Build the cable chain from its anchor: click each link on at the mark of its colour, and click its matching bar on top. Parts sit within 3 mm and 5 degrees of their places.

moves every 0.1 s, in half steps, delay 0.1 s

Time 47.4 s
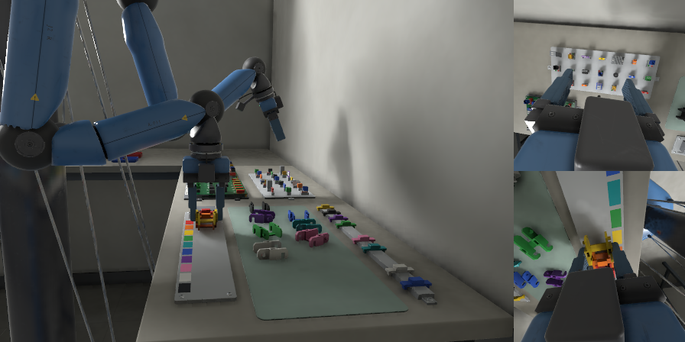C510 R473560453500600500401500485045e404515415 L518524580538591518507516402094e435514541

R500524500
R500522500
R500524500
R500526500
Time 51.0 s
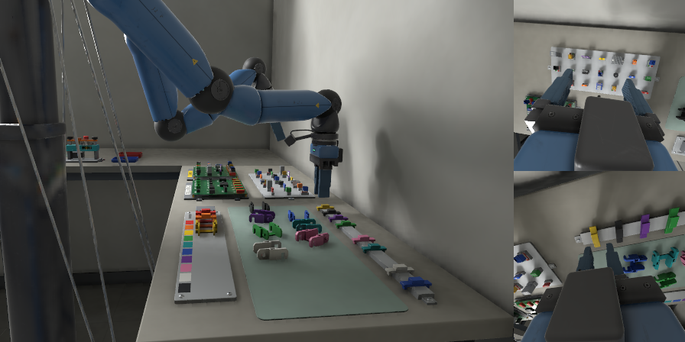C510 R543556500500600499514499401026e474491458 L518524580538591518507516402094e435514541

R509518504
hold
R500502500
hold
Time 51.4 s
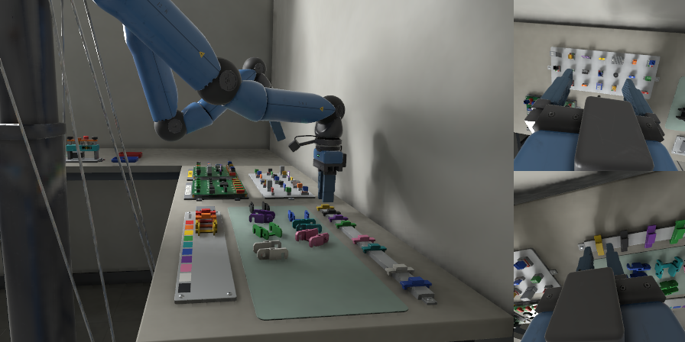C510 R545559501500600499515499401026e478486460 L518524580538591518507516402094e435514541

hold
R500510500
R501522498
R501522498
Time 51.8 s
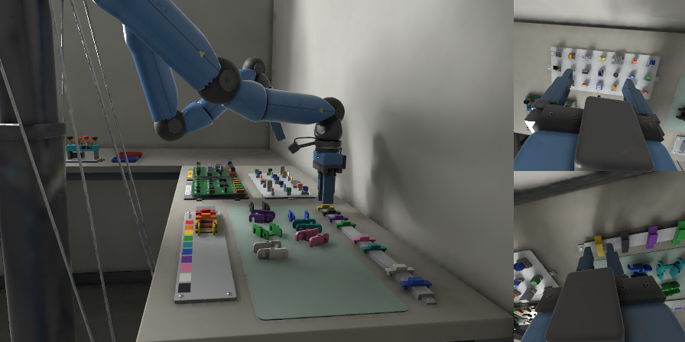C510 R545561501500600500515499401026e478486460 L518524580538591518507516402094e435514541

R501516498502500501473
R500508500
hold
hold
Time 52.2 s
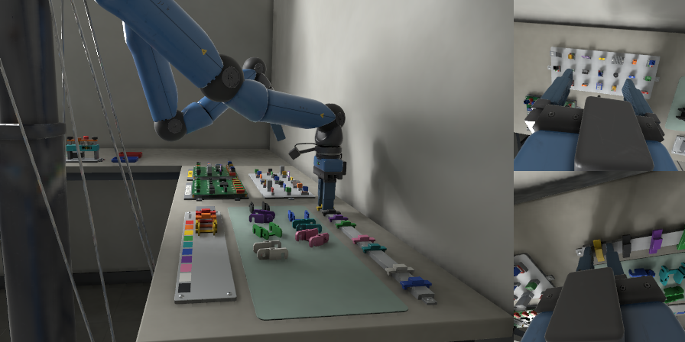C510 R545564501500600500515500401026e479484460 L518524580538591518507516402094e435514541

hold
hold
R500498500
R501484498
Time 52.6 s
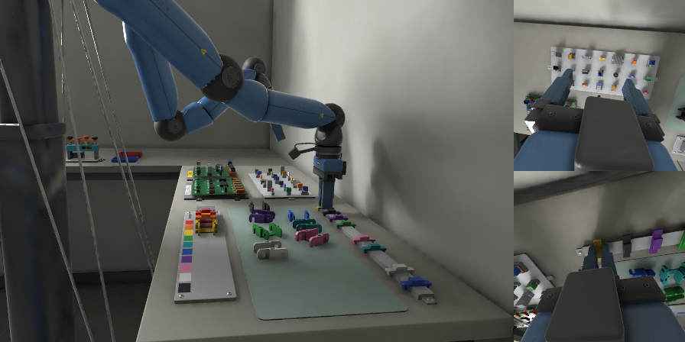C510 R545564501500600500515500401012e479484461 L518524580538591518507516402094e435514541

R497468497
R482458487
R465452475
R445460462
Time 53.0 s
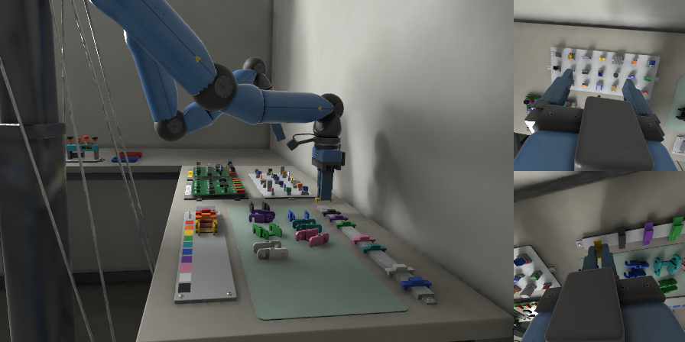C510 R543557499500600501515500401012e476489458 L518524580538591518507516402094e435514541

R423478447
R406494435
R399500428
R397500427
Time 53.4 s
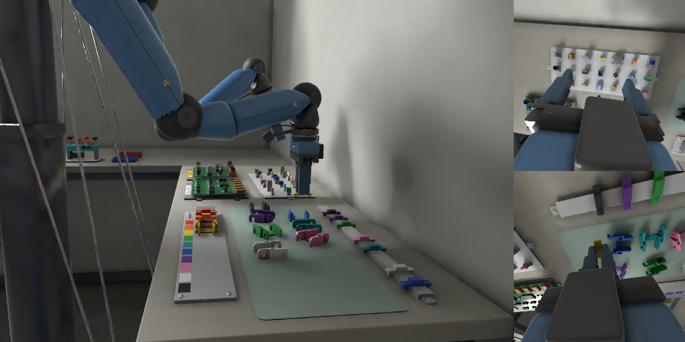C510 R522552485501600501515501401012e454507445 L518524580538591518507516402094e435514541

R395500426
R395500426
R395500426
R396500429
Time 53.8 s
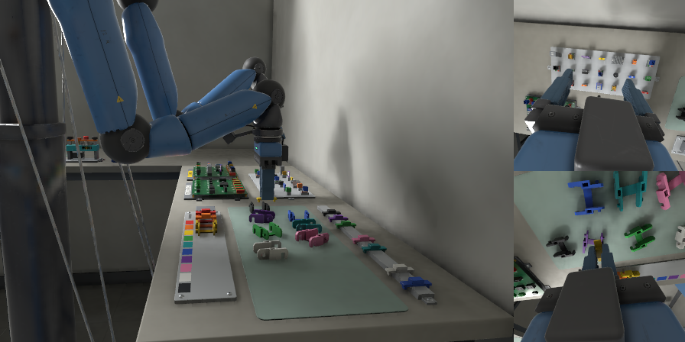C510 R502552471501600501515501401012e438514434 L518524580538591518507516402094e435514541

R403500434
R412502438
R424502445
R438506457
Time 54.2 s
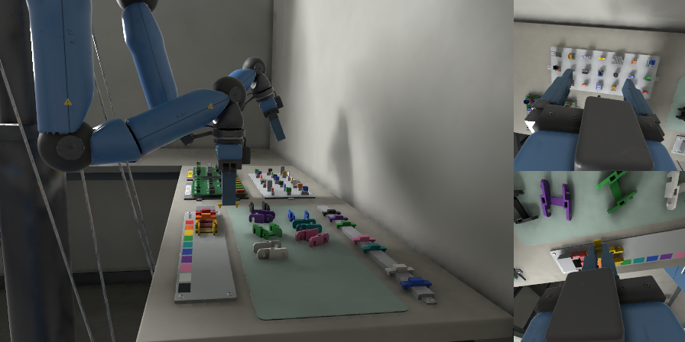C510 R482552457501600501515501401012e417517422 L518523580538591518507516402094e435514541

R455516468
R472522480
R487520490
R495514496
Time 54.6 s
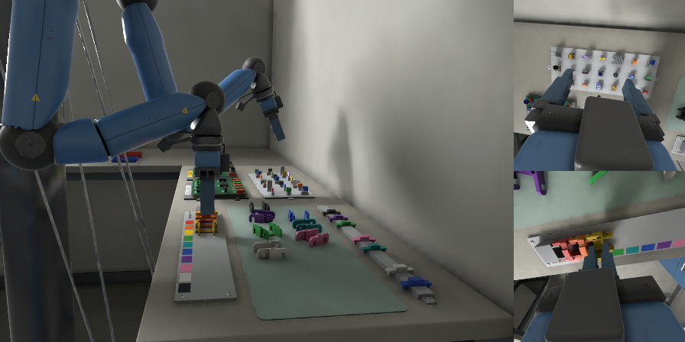C510 R473556451500600500515500401012e403515415 L518523580538591518507516402094e435514541

hold
hold
hold
R500506500
R500510500
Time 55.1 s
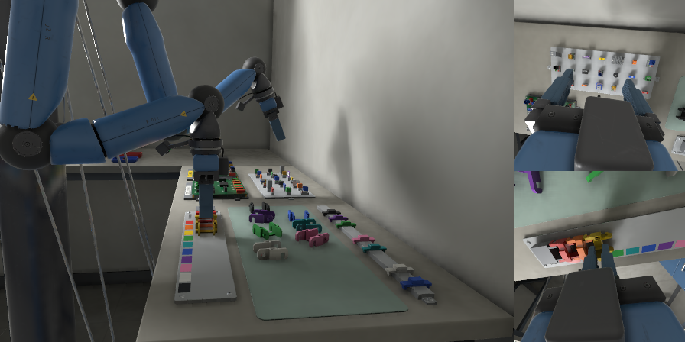C510 R473557451500600500515500401012e403515415 L518524580538591518507516402094e435514541

R500512500
R500514500
R500518500
R500520500
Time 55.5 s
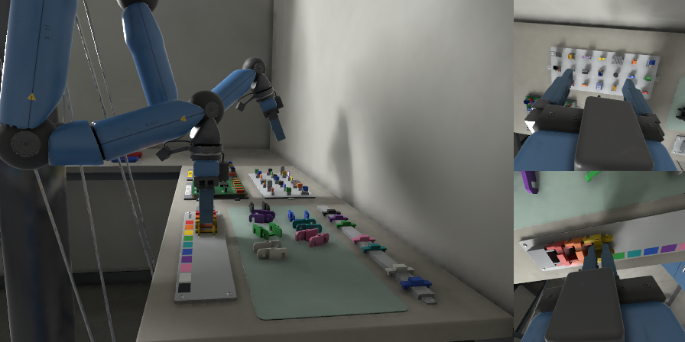C510 R473559451500600500515500401012e403514415 L518524580538591518507516402094e435514541

R500524500
hold
R498510499
R498498499
